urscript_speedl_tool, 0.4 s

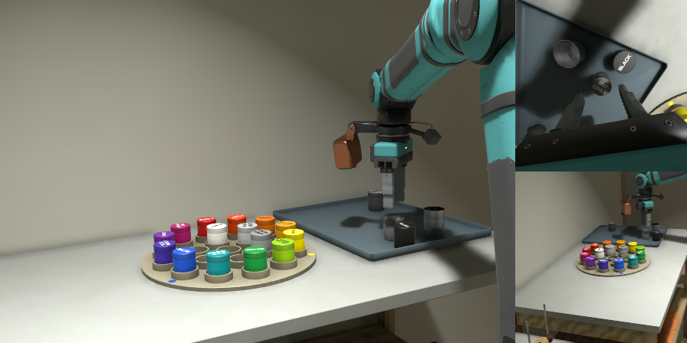R 268 272 1177, 0 100 0, -51 0 -86, 60. Camera 362, -1 17 99, 100 5 0

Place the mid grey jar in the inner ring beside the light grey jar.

speedl(in_tool([0.000, 0.003, 0.034, 0.00, 0.00, 0.00]), a=5)
rq_move(116)
